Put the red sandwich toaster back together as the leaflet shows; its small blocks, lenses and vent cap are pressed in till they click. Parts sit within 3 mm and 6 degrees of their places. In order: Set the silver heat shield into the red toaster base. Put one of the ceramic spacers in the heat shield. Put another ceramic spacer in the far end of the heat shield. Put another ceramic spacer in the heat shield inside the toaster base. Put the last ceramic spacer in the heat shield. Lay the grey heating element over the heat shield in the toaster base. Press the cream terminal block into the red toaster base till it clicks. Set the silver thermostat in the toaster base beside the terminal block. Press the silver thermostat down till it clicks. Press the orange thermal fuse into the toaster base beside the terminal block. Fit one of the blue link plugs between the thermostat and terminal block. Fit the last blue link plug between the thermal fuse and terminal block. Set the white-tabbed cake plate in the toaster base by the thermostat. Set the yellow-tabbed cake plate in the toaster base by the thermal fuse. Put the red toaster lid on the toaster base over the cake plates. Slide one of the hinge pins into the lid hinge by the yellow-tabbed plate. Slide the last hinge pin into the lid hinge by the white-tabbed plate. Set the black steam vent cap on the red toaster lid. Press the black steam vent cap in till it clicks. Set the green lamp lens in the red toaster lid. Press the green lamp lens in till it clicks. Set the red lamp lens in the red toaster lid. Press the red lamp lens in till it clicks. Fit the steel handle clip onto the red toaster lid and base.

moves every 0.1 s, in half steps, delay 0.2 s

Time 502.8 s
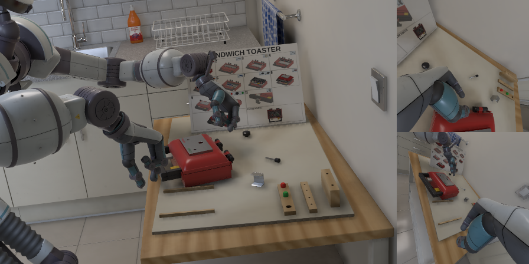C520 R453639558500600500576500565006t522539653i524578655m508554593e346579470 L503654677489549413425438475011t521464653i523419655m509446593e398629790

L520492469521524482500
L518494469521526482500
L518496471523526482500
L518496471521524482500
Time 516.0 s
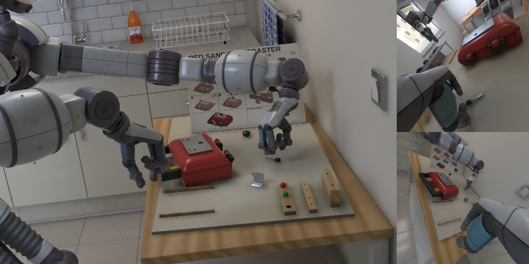C520 R453639558500600500576500565006t522539653i524578655m508554593e346579470 L542674654509598485572504570013t524466633i526421635m509445593e457611715

L500506498504500502500
L500504498506500502500
L502502498504500504500m500500499
L502502498
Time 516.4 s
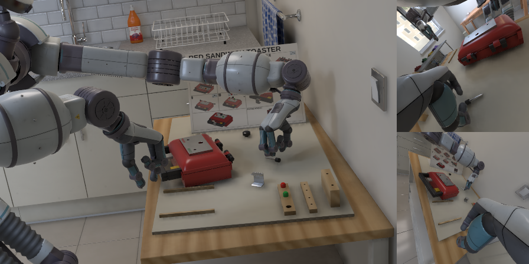C520 R453639558500600500576500565006t522539653i524578655m508554593e346579470 L542675654507599488571504570012t525465633i526419636m509446594e458610711

L500502498502500500500
hold
L500500502
hold
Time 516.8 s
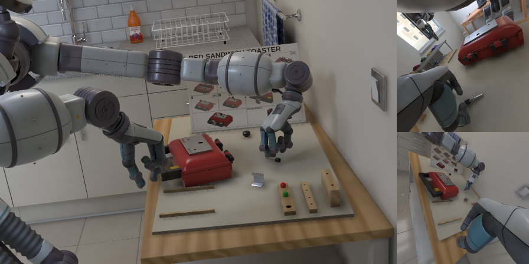C520 R453639558500600500576500565006t522539653i524578655m508554593e346579470 L542676653505599490571503570012t525465633i526419635m509445593e458609707

hold
hold
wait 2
L500502500500502500500
L500508500
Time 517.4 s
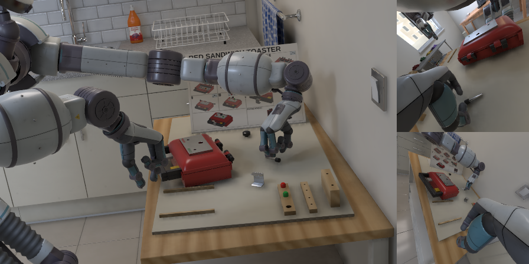C520 R453639558500600500576500565006t522539653i524578655m508554593e346579470 L542676654505599491571503570012t525465633i526419635m509445593e458609708

L500512500500502502500
L500512500500504502500
L500510498
L500512498
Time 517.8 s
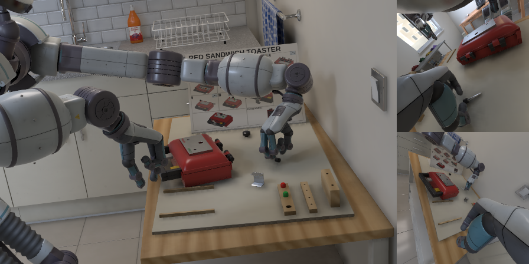C520 R453639558500600500576500565006t522539653i524578655m508554593e346579470 L542678654504599490572504569012t525465633i526419635m509445593e458610706

L500512500
L500512502
L500510502
L500508500
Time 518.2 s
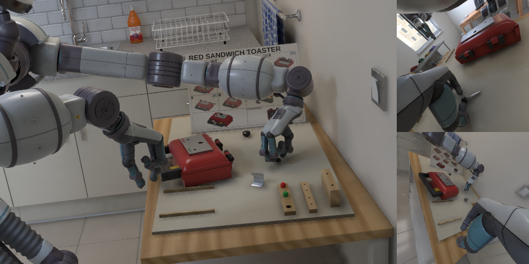C520 R453639558500600500576500565006t522539653i524578655m508554593e346579470 L542680653504599490573504568012t525465633i526419635m509445593e458610703

L500506498
L500506498
L500504500
L500504500
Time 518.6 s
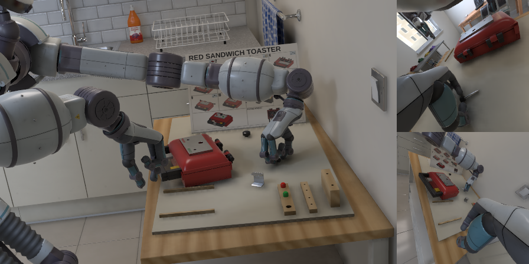C520 R453639558500600500576500565006t522539653i524578655m508554593e346579470 L542682654504599490573504568012t525465633i526419635m509445593e458610702

L500504502
L500506500
hold
L500500500
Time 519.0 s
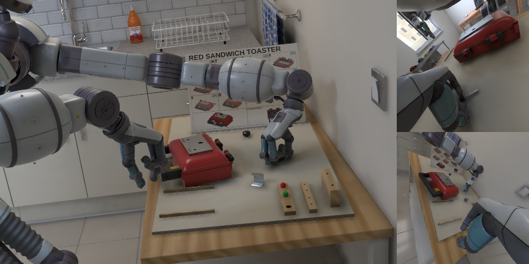C520 R453639558500600500576500565006t522539653i524578655m508554593e346579470 L542682654504599490573504568012t525465633i526419635m509445593e458611701

hold
hold
hold
hold
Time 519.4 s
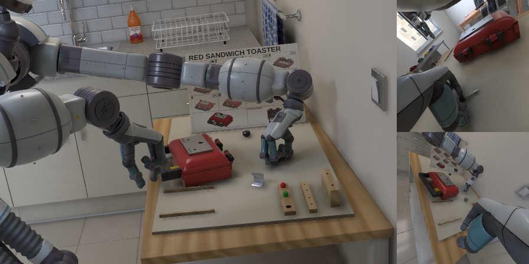C520 R453639558500600500576500565006t522539653i524578655m508554593e346579470 L542682654504599490573504568012t525465633i526419635m509446593e458611701

hold
Lt500499500i500501500
L500500500498500502500t500496500i501505500
L502502500
L502502500498500502500i500505500
Lt499498500i500505500
Li500505500
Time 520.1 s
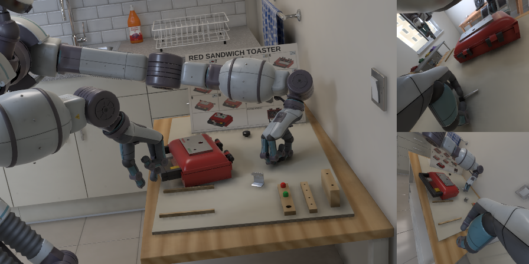C520 R453639558500600500576500565006t522539653i524578655m508554593e346579470 L542682653503599489573505568007t525462633i527423635m509446593e458610700

Lt500498500i501505500
Lt500497500i500505500
Lt500496500i500501500
Lt500499499i500501499
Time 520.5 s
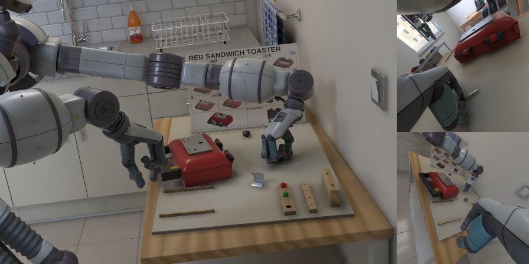C520 R453639558500600500576500565006t522539653i524578655m508554593e346579470 L542682653502599489573506568003t524460633i527427635m509446593e459610699

Lt501498498i501503498m500500497
Lt501498498i501504498m500501496
Lt501497499i501505499
Lm500500496
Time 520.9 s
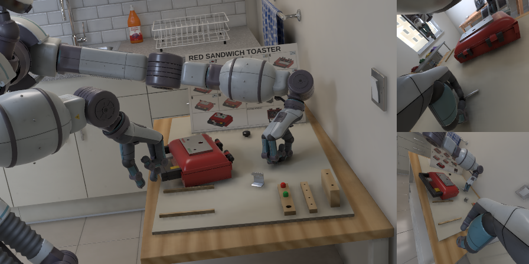C520 R453639558500600500576500565006t522539653i524578655m508554593e346579470 L542682654503599489573506568001t524458633i527428635m509445592e459610699

L500502500t500496499m500500496
Lm500500496
Lm500500496
hold
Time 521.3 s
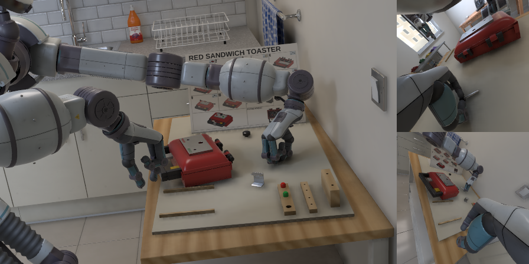C520 R453639558500600500576500565006t522539653i524578655m508554593e346579470 L542682653503599489573506568000t524458633i527429635m509446587e459610699

Lt501496499m500500496
L500500500
L500496500m500499497
L500492500
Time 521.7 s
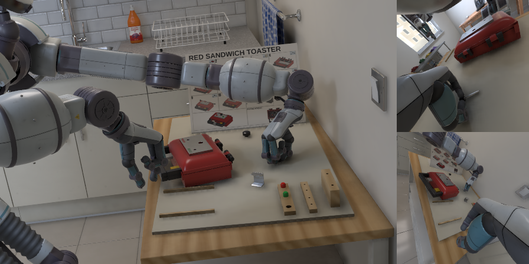C520 R453639558500600500576500565006t522539653i524578655m508554593e346579470 L542682653503599489573506568000t524458633i527429635m509446582e459610699

L500488500
L500486500
L500486500
L500486500
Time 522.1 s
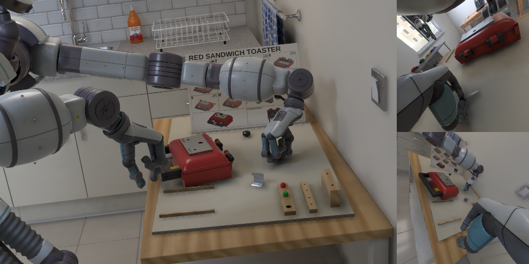C520 R453639558500600500576500565006t522539653i524578655m508554593e346579470 L542681653503599489573506568000t524458633i527429636m509445579e459610700

L500490500
hold
L500500500
hold
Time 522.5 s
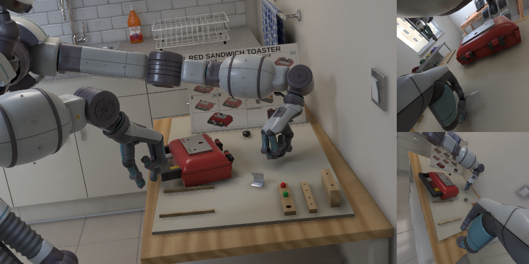C520 R453639558500600500576500565006t522539653i524578655m508554593e346579470 L542678654503599489573506568000t524458633i527429636m509445579e459609702

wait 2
L498492502
L496486504502496502500
L494488506506490504500
L491492507510484505500
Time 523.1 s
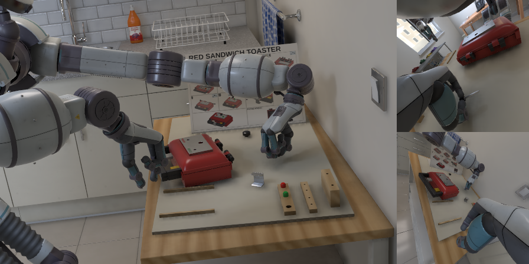C520 R453639558500600500576500565006t522539653i524578655m508554593e346579470 L542677654502599489573506569000t524458633i527429636m509445579e459609703

L487492511514478507500
L483492515515472511500
L481494515517468511500
L481494515517468511500
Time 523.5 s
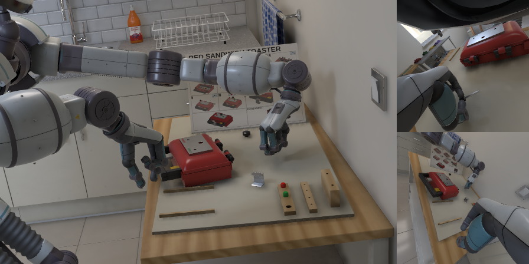C520 R453639558500600500576500565006t522539653i524578655m508554593e346579470 L539675656499600498562502578000t524458633i527429636m509445579e458610710

L481492517517468511500e493496546
L481492517517468511500e495494542
L481490517517470511500
L481494517517470511500
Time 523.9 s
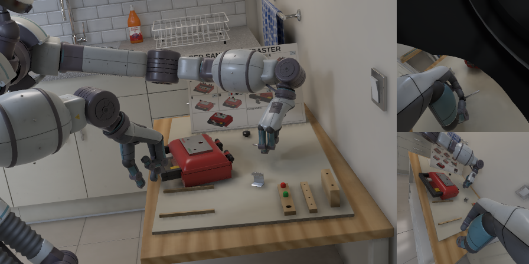C520 R453639558500600500576500565006t522539653i524578655m508554593e346579470 L535673660489599511542495591000t524458633i527429636m509445579e456612720

L483492517519468511500
L483494517519468511500
L483494517517468511500
L483494517517470511500
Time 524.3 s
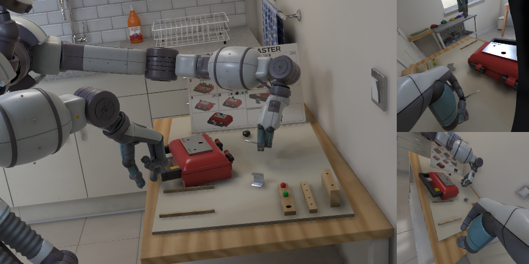C520 R453639558500600500576500565006t522539653i524578655m508554593e346579470 L530672664478595521520484597000t524458633i527429636m509445579e454611727

L483494519517470511500
L481494519519468511500i500505497m500499499
L481496519519468511500e494488526
L482496521517470511500
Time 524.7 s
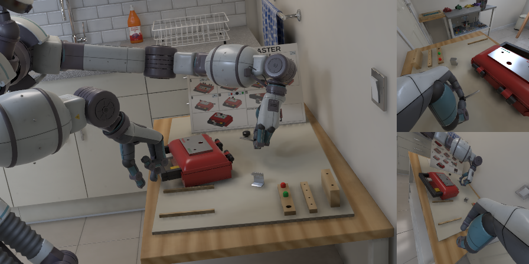C520 R453639558500600500576500565006t522539653i524578655m508554593e346579470 L526670668464590527500471596000t524458633i527429636m509445579e453610732

L480498521517470511500
L480500521519468511500
L480498521519468511500
L480496521519468511500
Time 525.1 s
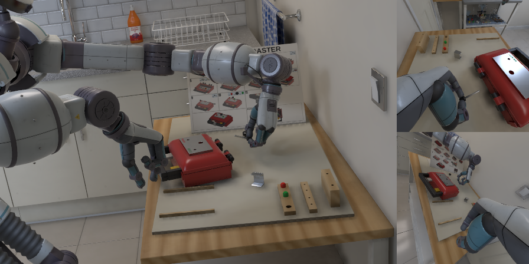C520 R453639558500600500576500565006t522539653i524578655m508554593e346579470 L521669672450582529481457588001t524458633i527430635m509444578e451608738

L480498523519470511500
L480498523517470511500
L478500522517470511500e492490525
L478500524519468511500
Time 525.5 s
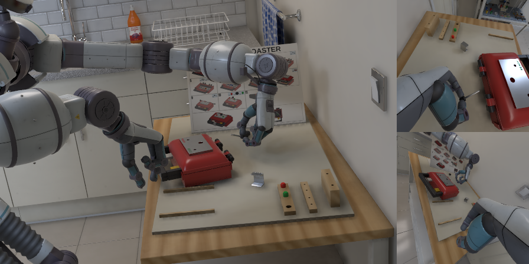C520 R453639558500600500576500565006t522539653i524578655m508554593e346579470 L516668677437573527466443575001t524458633i527430635m509444578e450608742

L478500522519468511500
L478502522519468511500
L478502524519470511500
L478502524519470511500
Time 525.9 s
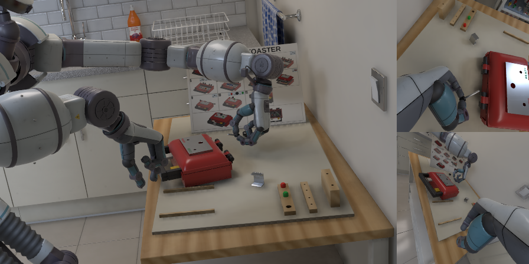C520 R453639558500600500576500565006t522539653i524578655m508554593e346579470 L511668682426564520455430556001t524458633i527430635m509444578e448606748

L478502526519468510500
L476502526519468511500
L474502526519470511500
L476504526519470511500e486492525
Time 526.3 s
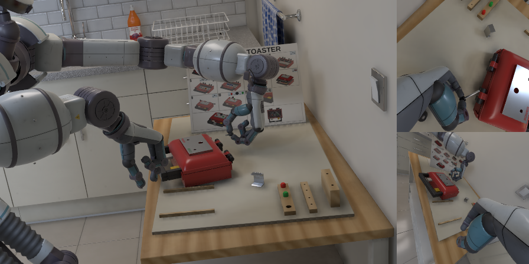C520 R453639558500600500576500565006t522539653i524578655m508554593e346579470 L505668687417555510450420534001t524458633i527430635m509444578e445606753

L476502524517470511500e486490525
L476500526517468511500
L476502526519468511500
L476502526519470511500
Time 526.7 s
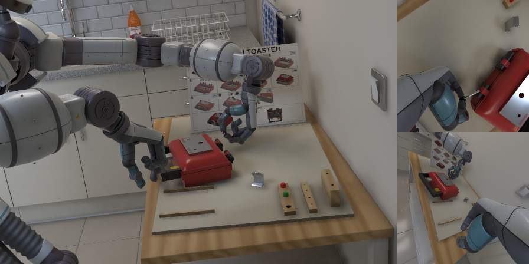C520 R453639558500600500576500565006t522539653i524578655m508554593e346579470 L500668692412547497453413511001t524458633i527430635m509444578e442604759

L476502524517472509500
L476502520517474509500
L479504514513480509500
L482504505508488505500
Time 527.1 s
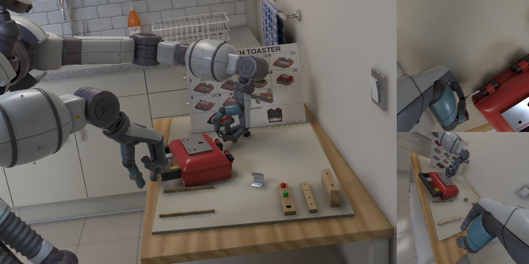C520 R453639558500600500576500565006t522539653i524578655m508554593e346579470 L494668696411542483459409488001t524458633i527430635m509444578e438604765

L480508496504494502500
L479508492
L485506493
hold
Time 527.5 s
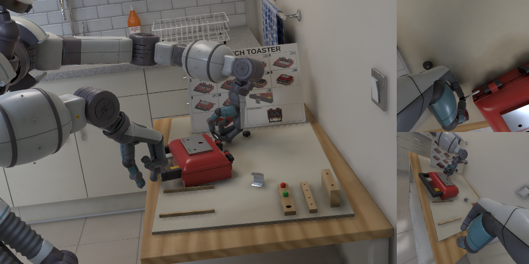C520 R453639558500600500576500565006t522539653i524578655m508554593e346579470 L490669697411540478464409480001t524458633i527430635m509444578e435605768

hold
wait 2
L502502494498502500500
L505502488496504500500
L505502490496502500500
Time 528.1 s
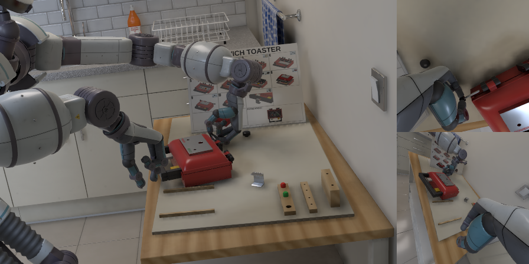C520 R453639558500600500576500565006t522539653i524578655m508554593e346579470 L488670696411540478464409480001t524458633i527430635m509444578e435605768

hold
hold
hold
hold
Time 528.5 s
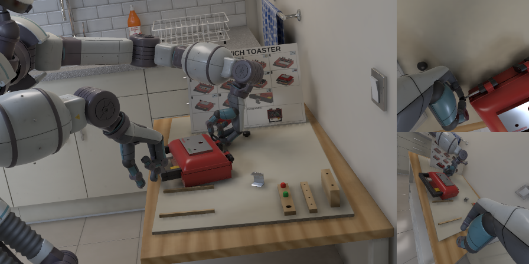C520 R453639558500600500576500565006t522539653i524578655m508554593e346579470 L489670694411540478463409483001t524458633i527430635m509444578e435606767

hold
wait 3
L500500496
L502500494
L503500492e504492496
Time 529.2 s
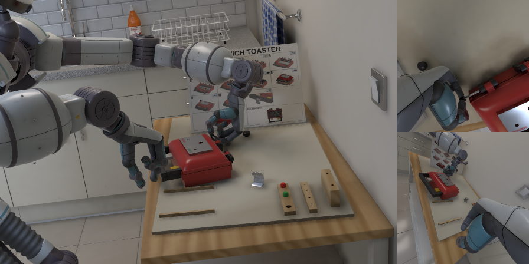C520 R453639558500600500576500565006t522539653i524578655m508554593e346579470 L489670695411540478463409483001t524458633i527430635m509444578e435606767

L503500492
L503498490
L503500490
L503500488
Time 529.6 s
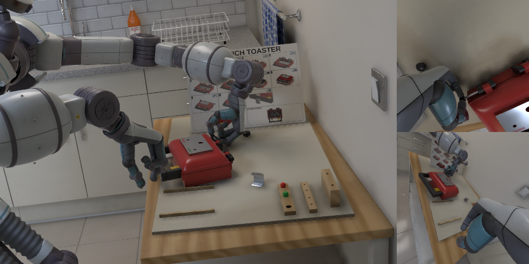C520 R453639558500600500576500565006t522539653i524578655m508554593e346579470 L490670693411540478464409483001t524458633i527430635m509444578e436605766

L503500488
L503500488
L503500488
L503500488
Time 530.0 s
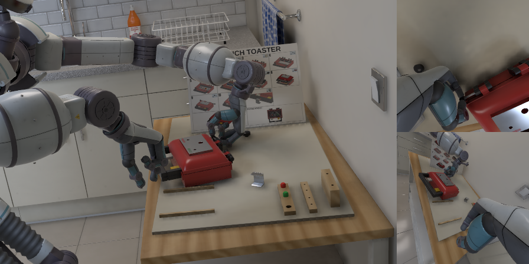C520 R453639558500600500576500565006t522539653i524578655m508554593e346579470 L490670691411540478463409483001t524458633i527430635m509444578e437605765

L503500488
L503500490
L503500490
L503500488
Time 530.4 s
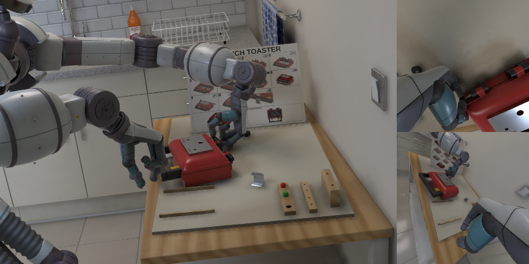C520 R453639558500600500576500565006t522539653i524578655m508554593e346579470 L491670688411540478463409483001t524458633i527430635m509444578e438606763

L503500488
L503500488
L503500488
L503500490
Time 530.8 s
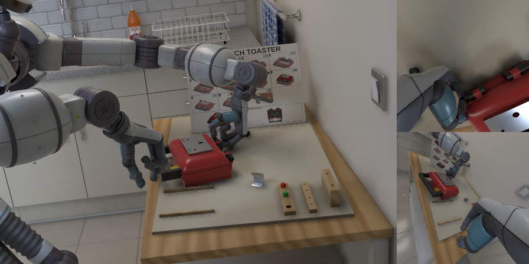C520 R453639558500600500576500565006t522539653i524578655m508554593e346579470 L491670686411540478463409483001t524458633i527430635m509444578e440606761

L503500492
L502500494
L500500494
L500500494
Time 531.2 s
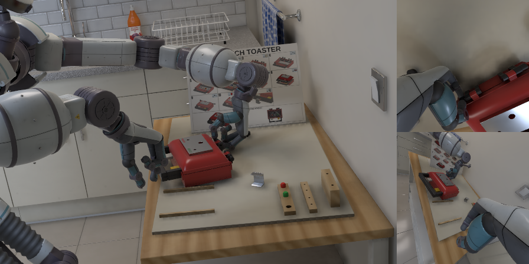C520 R453639558500600500576500565006t522539653i524578655m508554593e346579470 L492670684411540478463409483001t524458633i527430635m509444578e441606760

hold
hold
Lt501497499i500503499
Lt500499500i500501500
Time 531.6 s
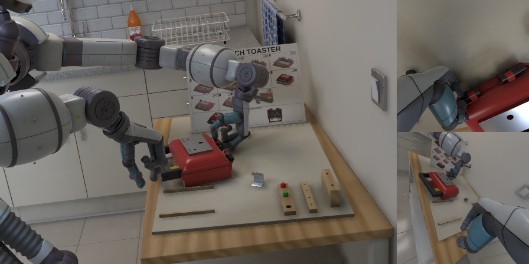C520 R453639558500600500576500565006t522539653i524578655m508554593e346579470 L492670683411540478463409483001t524458633i527430635m509444578e441606759

Lt500501500i500499500
hold
Lt500501500i500499500
Lt500501500i500499500
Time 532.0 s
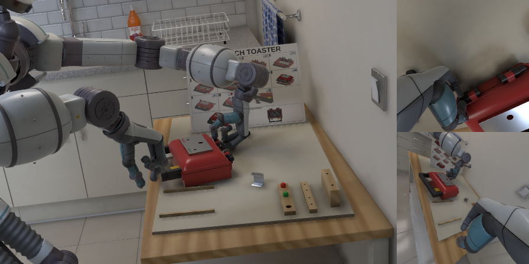C520 R453639558500600500576500565006t522539653i524578655m508554593e346579470 L492670683411540478463409483002t524459633i527429636m509444578e441606759

Lt501503500i500497500
hold
Lt500502500
Lt500499500i500498500
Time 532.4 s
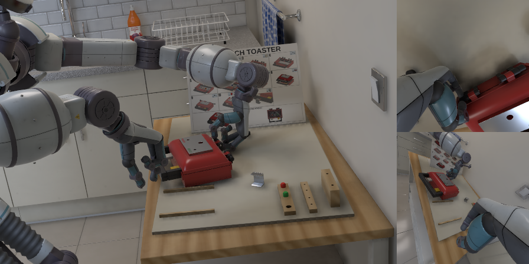C520 R453639558500600500576500565006t522539653i524578655m508554593e346579470 L492670683411540478463409483005t524461633i527427635m509444578e441606759

hold
Li499499500
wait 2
L510496503
L520490506i500501500
L524486506i500499500m500501504
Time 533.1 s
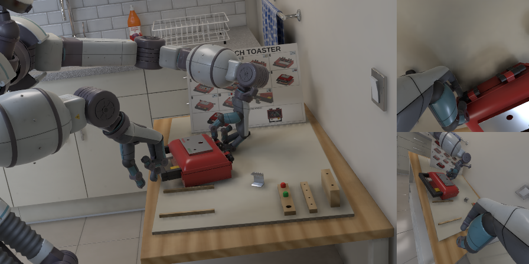C520 R453639558500600500576500565006t522539653i524578655m508554593e346579470 L492670683411540478463409483006t524461633i527425635m509444578e441606759

L522486506t500499500m500500507
L523478508m500500507
L523470510m500500508
L523466510m500501506e509478493
